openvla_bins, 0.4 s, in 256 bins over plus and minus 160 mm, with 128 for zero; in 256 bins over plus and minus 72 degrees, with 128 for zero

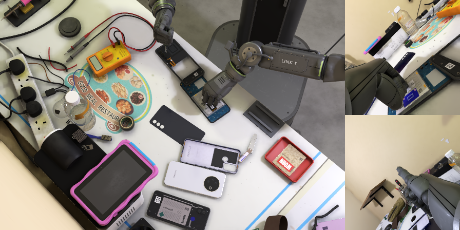R 20 -200 1337, 70 59 -39, -71 59 -38, 0, tips 59 78 67, 19 36 49, 5 34 43, -10 34 39, -23 30 41. L 106 -49 1495, -18 51 84, 80 -42 43, 0, tips 18 -37 68, 15 -40 104, 5 -37 62, -9 -34 56, -19 -33 51. Base. Camera 1380, -3 -39 -92

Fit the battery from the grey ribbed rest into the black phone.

128 128 128 128 128 128 0 128 128 128 128 128 128 128 128 128 128 128 128 128 128 128 128 126 120 137 140 122 0 128 128 128 128 130 128 128 128 128 128 128 128 128 128 128 128 128 128
